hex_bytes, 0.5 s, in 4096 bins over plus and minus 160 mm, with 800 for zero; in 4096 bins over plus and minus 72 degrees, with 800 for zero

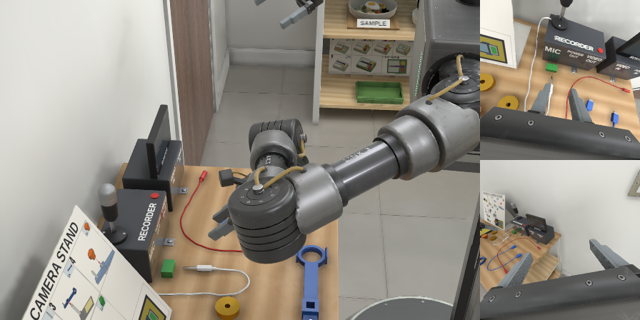R 62 729 1616, -82 38 -43, -51 -15 85, 110. L -67 918 1029, -65 74 18, 16 -10 98, 36. Camera 1042, -1 59 81, 100 2 0

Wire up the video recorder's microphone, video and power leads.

8008008008008008000006347C98CB8D774C7CCABD
